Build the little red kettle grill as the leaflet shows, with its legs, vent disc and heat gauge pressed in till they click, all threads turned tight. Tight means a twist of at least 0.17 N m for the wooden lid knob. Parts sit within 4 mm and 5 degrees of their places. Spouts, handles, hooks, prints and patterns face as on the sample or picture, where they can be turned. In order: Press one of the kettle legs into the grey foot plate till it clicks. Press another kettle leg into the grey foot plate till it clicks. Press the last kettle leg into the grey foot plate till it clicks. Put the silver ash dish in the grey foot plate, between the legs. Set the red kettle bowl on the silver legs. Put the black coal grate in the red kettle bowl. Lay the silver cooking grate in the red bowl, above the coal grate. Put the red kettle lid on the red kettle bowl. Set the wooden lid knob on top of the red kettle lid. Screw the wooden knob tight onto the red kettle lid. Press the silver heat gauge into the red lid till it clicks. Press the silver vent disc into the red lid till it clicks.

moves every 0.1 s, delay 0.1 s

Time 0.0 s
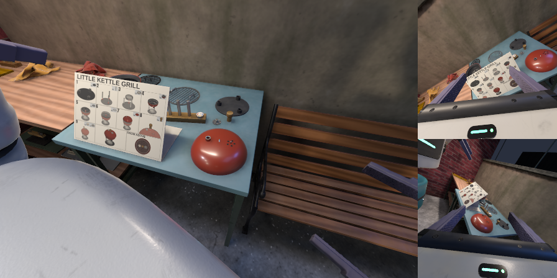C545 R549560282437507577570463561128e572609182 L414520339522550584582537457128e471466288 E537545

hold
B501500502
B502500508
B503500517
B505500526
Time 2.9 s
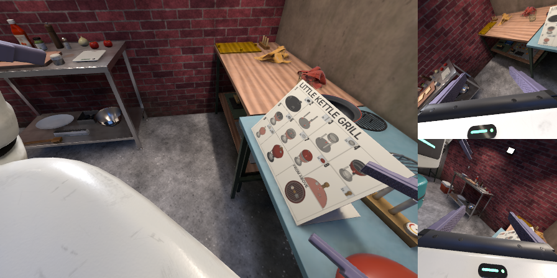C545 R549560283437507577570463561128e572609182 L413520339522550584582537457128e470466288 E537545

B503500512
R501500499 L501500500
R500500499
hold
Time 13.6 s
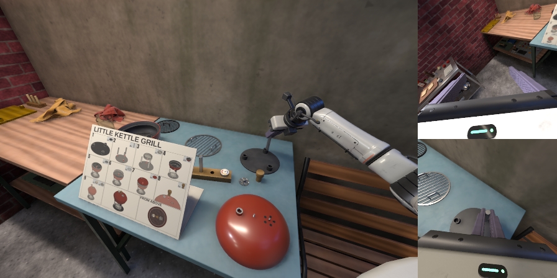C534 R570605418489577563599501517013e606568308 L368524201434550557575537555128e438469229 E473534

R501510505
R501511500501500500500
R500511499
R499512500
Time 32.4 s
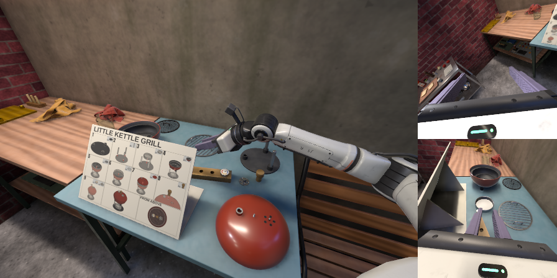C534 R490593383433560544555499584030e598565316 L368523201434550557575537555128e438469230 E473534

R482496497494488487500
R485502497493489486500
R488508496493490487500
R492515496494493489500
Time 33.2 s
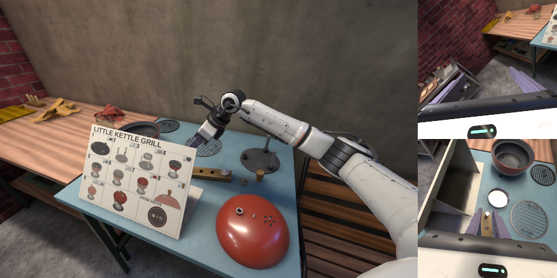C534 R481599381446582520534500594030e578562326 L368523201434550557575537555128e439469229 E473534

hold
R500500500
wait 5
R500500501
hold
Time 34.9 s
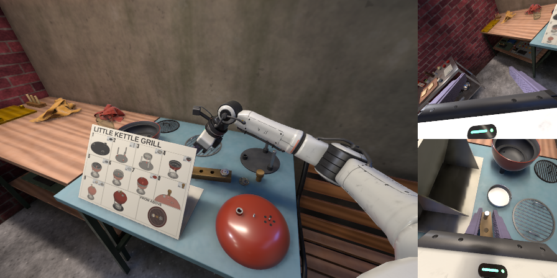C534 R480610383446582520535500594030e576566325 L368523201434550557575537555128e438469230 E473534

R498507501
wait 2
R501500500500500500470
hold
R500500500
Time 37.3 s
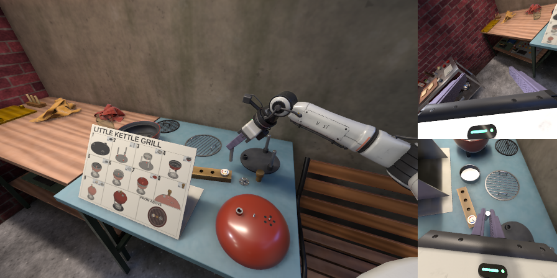C534 R528600390456582538566500575013e610554309 L368523201434550557575537555128e438469229 E473534

R550504507500510500500
R541503506500508500500
R529503504500506499500
R515502502500504499500
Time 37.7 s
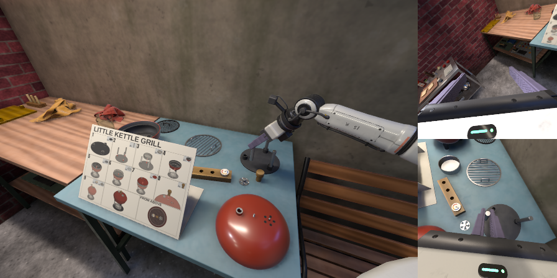C534 R548601393462582544575500566013e617549302 L368523201434550557575537555128e438469230 E473534

R505501501
hold
hold
hold
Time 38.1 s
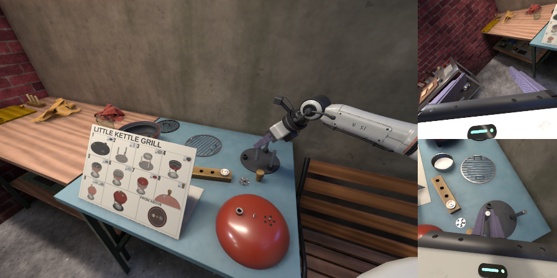C534 R550602394464582545577499564013e618549302 L368523201434550557575537555128e438469229 E473534

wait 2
R493501510500500501500
R487502521
R484503526
R484502526
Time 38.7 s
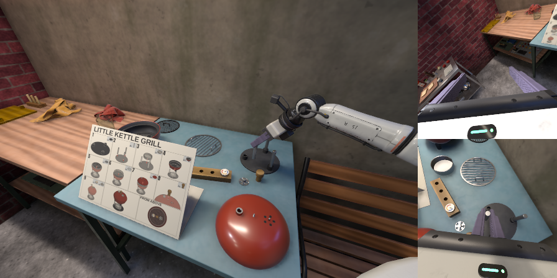C534 R547602400463582544577500564013e611554308 L368523201434550557575537555128e438469229 E473534

R488503520
R492505513
R497508506
R499510502
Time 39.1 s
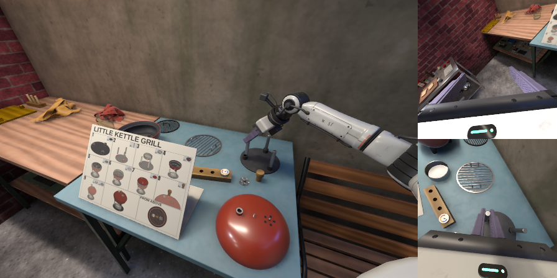C534 R542604407463582544577500564013e605558313 L368523201434550557575537555128e439469229 E473534

R500511501
R500511500
R500511500
R500510500
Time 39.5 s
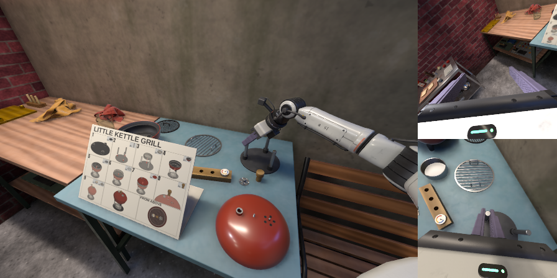C534 R542609408463582545577500564013e604559313 L368523201434550557575537555128e438469229 E473534

R500506499
R500502500
hold
hold
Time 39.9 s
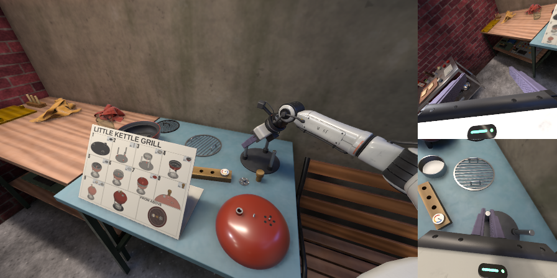C534 R542611408463581545577500564013e605560313 L368524201434550557575537555128e439469230 E473534

R500506500
R500510500
R500515500
R500519500
R500523500
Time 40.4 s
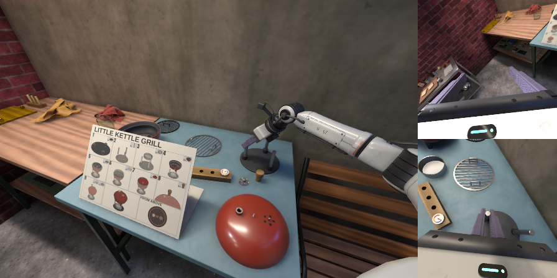C534 R542612409463581545577500564013e604560314 L368524201434550557575537555128e439469230 E473534

R500526499
R500527499
hold
hold
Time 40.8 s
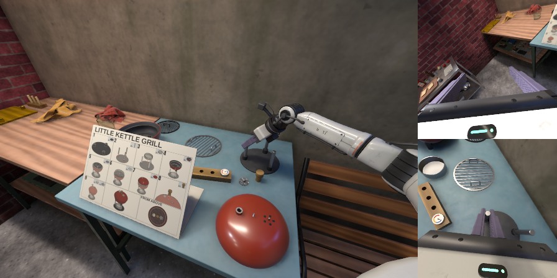C533 R542612409462580546577500564013e605560314 L368524201434549557575536555128e439469231 E473534

R500519499
R500511499
R500503499
R500496499e499494503
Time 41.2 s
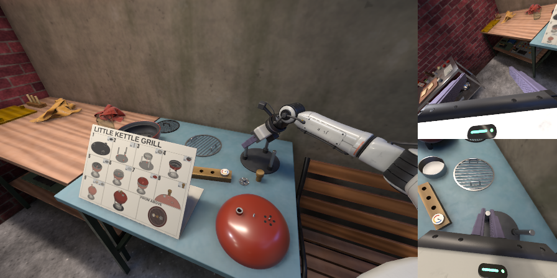C534 R542611408462581546577500564013e605560313 L368524201434550557575537555128e438469230 E473534

R500495499
hold
hold
R500497500
R500500499499500499513
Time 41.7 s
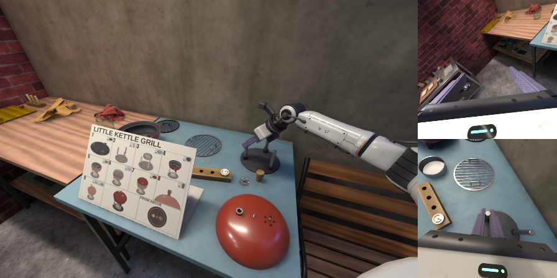C534 R542611408462581545577500564013e605559312 L368523201434550557575537555128e438469229 E473534

R500500499
hold
hold
hold
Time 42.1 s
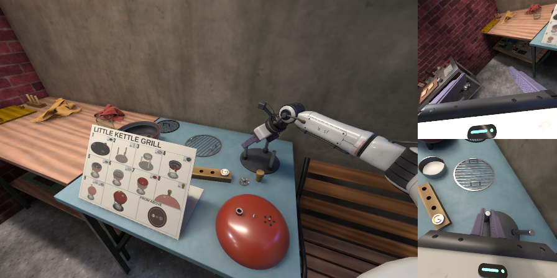C534 R542611408462581545577500564026e605559313 L368524201434550557575537555128e438469230 E473534

hold
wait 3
R500501500
hold
R500501500
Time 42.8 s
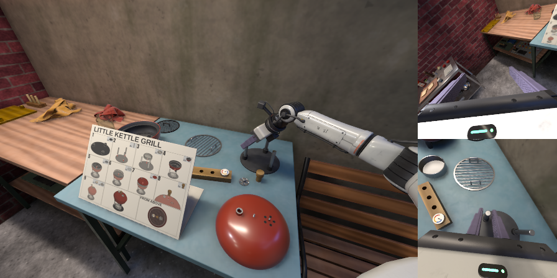C534 R542612408463581545577500564026e605559313 L368524201434550557575537555128e438469229 E473534

hold
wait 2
R506490492
R509478485501500501540
R495469485504501505540
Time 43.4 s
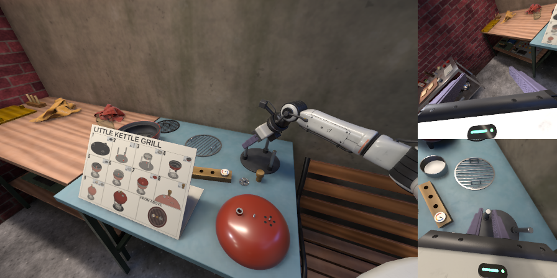C534 R544607404462581545577500564026e609556310 L368524201434550557575537555128e438469229 E473534

R476466490507503509540
R460472495510503511540
R450480495512503512540
R445487495512502512540
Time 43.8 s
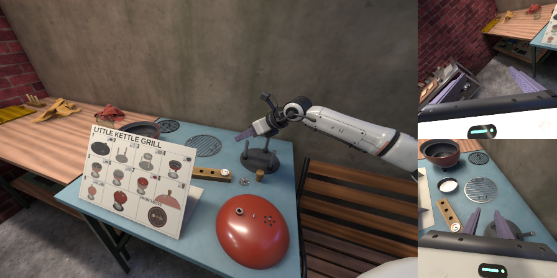C534 R528595401453567558580503560063e611555308 L368524201434550557575537555128e438469230 E473534

R445489496511500511540
R445490497509499508540
R446489498507497505526
R446488499505495502500
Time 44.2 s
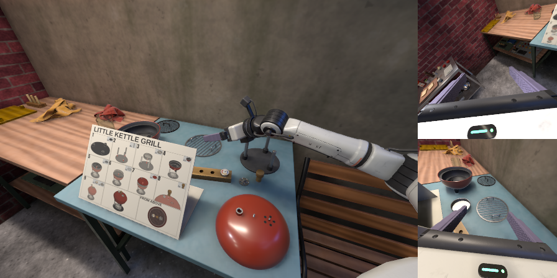C534 R506591400446553565579504562128e605562311 L368524201434550557575537555128e438469230 E473534

R447487501502493499500e463508522
R447489502500491497500e459500524
R447492503499490495500
R450502503496488492500
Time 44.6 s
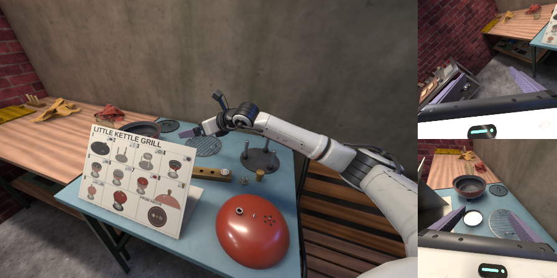C534 R480585401439554558570500572128e583566323 L368523201434550557575537555128e439469230 E473534

R455514503495487491500
R467531503495489493500
R479546502495492494500
R486552502496494495500
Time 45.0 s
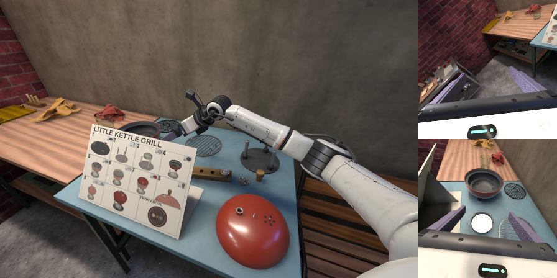C534 R464598402438565543556499583128e565565328 L368523201434550557575537555128e439469230 E473534

R488550502497495496500
R491541502498496497500
R494529501498497497500
R497515501
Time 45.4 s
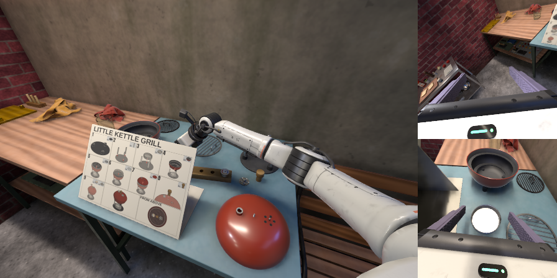C534 R460616402439570536550500586128e556569327 L368523201434550557575537555128e439469230 E473534

hold
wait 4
R500499500
hold
R500499500
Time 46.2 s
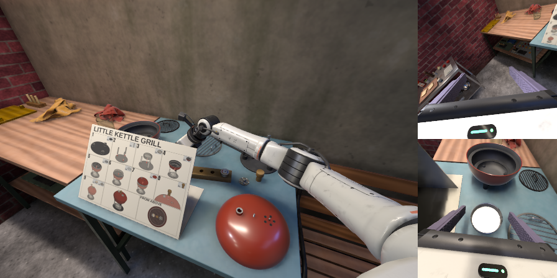C534 R460617403439571536550500586128e555569327 L368523201434550557575537555128e439469230 E473534

hold
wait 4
R500508502
R499516503
R498518502
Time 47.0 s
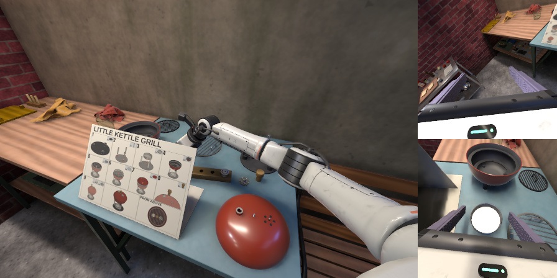C534 R460619403439571536550500586128e554570327 L368523201434550557575537555128e439469230 E473534

R499515501
R499514501
R499513501
R500508500
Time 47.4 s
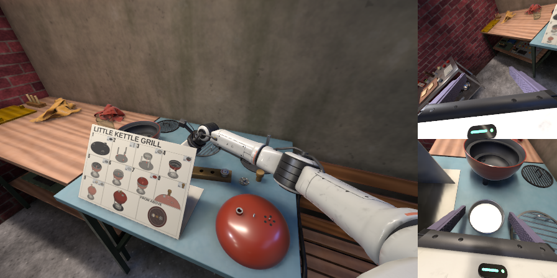C534 R459625404439571536550500586128e552572326 L368523201434550557575537555128e438469230 E473534

R500502500
hold
R500500500500500500471
hold
hold
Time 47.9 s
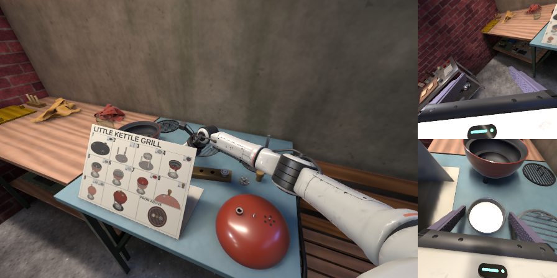C534 R459627404439571536550500586128e552573325 L368523201434550557575537555128e439469230 E473534

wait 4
R500500500500500500490
hold
hold
R501483500
R505468500500501500500
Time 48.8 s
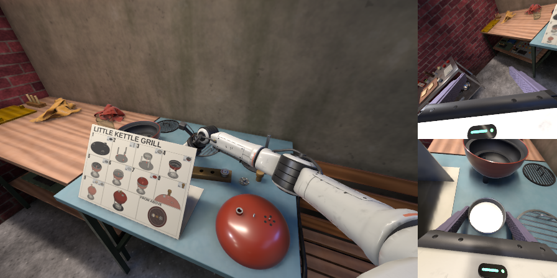C534 R459627404439571535550500586106e553572326 L368523201434550557575537555128e439469229 E473534

R523466501500504500500
R541473501500507500500
R551478502500509501500
R552481502500509500500
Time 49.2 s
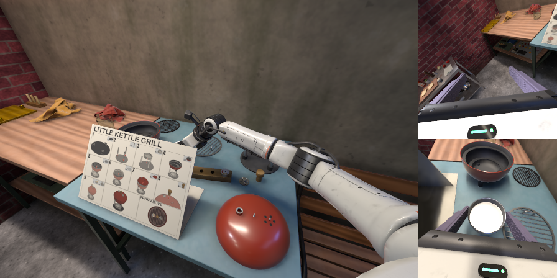C534 R471613404442571541557499582106e569568326 L368523201434550557575537555128e439469229 E473534

R552481501500509500500
R553482501499509500500
R553482502499509500500
R553482502500509500500
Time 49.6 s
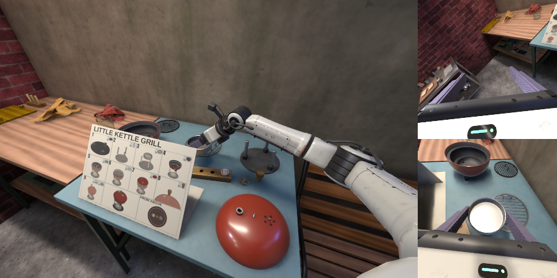C534 R495604405448571548568500573106e588564322 L368523201434550557575537555128e439469230 E473534

R553481501500509500500
R553482501500509500500
R553483502500509500500
R553486502500510500500
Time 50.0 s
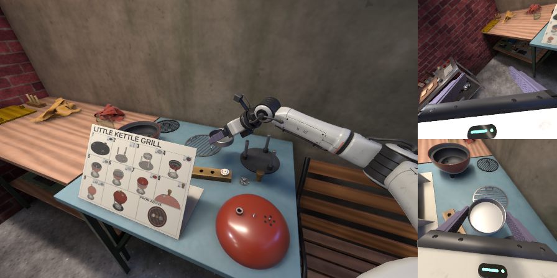C534 R519597405456570555578500563106e603558314 L368523201434550557575537555128e439469230 E473534

R555491501500510500500
R556497501499510500500
R555500502500510500500
R553504501500509499500
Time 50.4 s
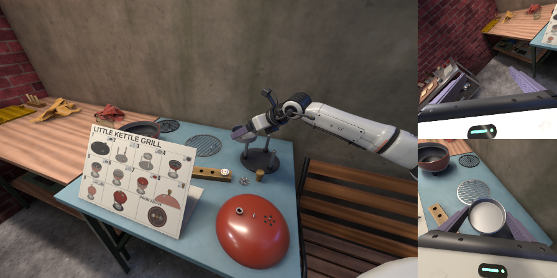C534 R543593406464571561587500550106e615551305 L368523201434550557575537555128e438469230 E473534

R541509500500507499500
R528512501500505500500
R514509501
hold
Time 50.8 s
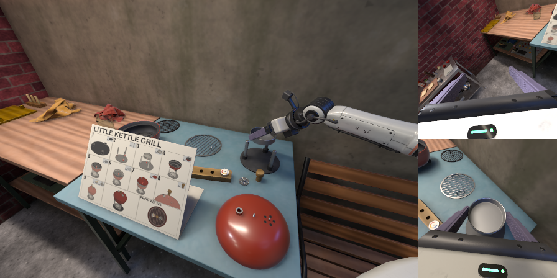C534 R559597406471571565591500541106e620547299 L368523201434550557575537555128e439469230 E473534

hold
R500499500
hold
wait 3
R500514499
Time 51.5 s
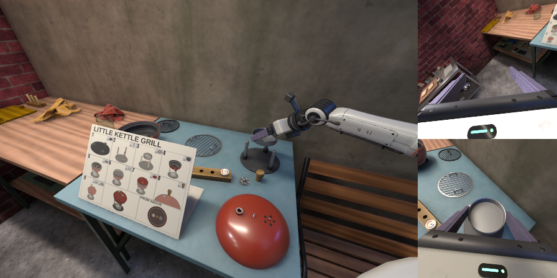C534 R559597406471571565591500541106e620547299 L368523201434550557575537555128e439469230 E473534

R499529498
R499537498
R500537499
R500531500
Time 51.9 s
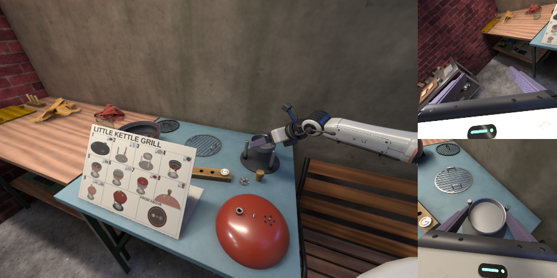C534 R559608406471571565591500541106e619549300 L368523201434550557575537555128e439469229 E473534

R500523499
R500515499
R500512500
R500511500
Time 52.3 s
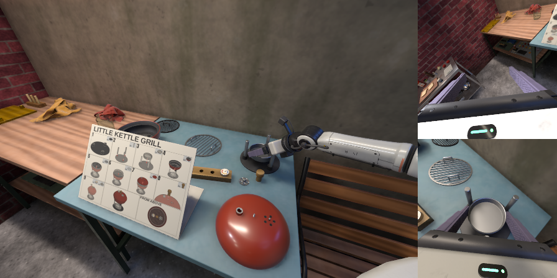C534 R559620406471570565591500541106e618553301 L368523201434550557575537555128e439469230 E473534

R500511500
R500511500
R500511499
R500506500
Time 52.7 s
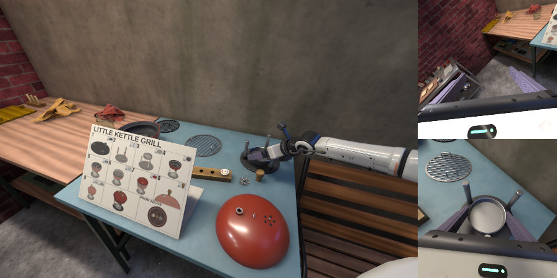C534 R559625406471571564591500541106e617555301 L368523201434550557575537555128e439469230 E473534

hold
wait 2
R501502500500500500510
hold
hold
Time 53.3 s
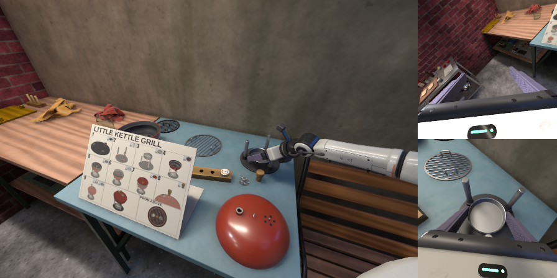C534 R559625406471571565591500541106e617555302 L368523201434550557575537555128e439469230 E473534

hold
R500501500
hold
hold
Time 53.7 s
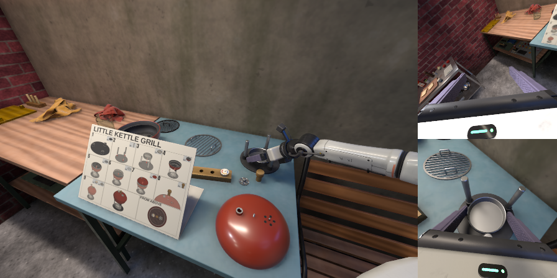C534 R559626406471571565591500541116e617555302 L368523201434550557575537555128e439469230 E473534

hold
hold
R501485498
R501470497
R502462496
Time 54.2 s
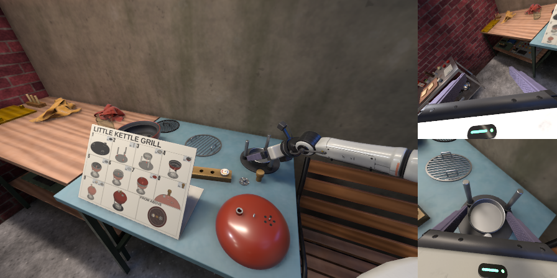C534 R560619405471570565591500541116e618552300 L368523201434550557575537555128e439469230 E473534

R502461496
R502461496
R501460497
R501456498
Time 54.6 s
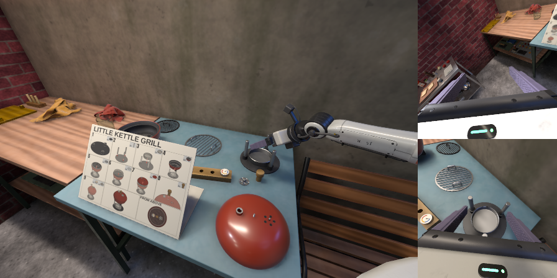C534 R560602403471571565591500541116e621545297 L368523201434550557575537555128e439469230 E473534

R500454499
R499461500
R500471500
R500485500
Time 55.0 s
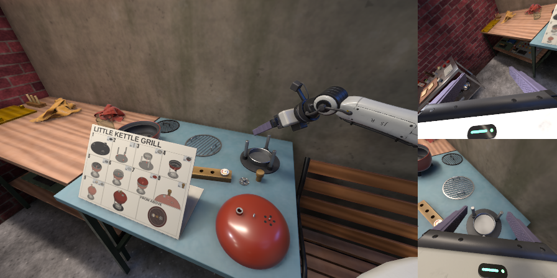C534 R561585403471571565591500541116e622543297 L368523201434550557575537555128e439469230 E473534

hold
R500500501
hold
hold
B500500507
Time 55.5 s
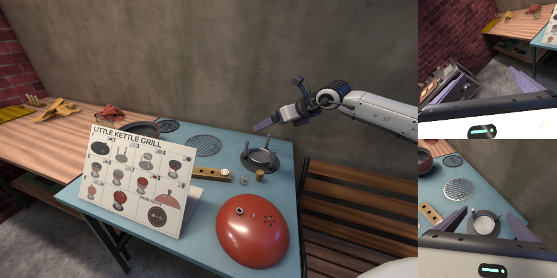C534 R561584403471571565591500541116e622543297 L368523201434550557575537555128e439469230 E473534

B500500520
R499500500 B500500534
B500500546
L500500499 B500500556
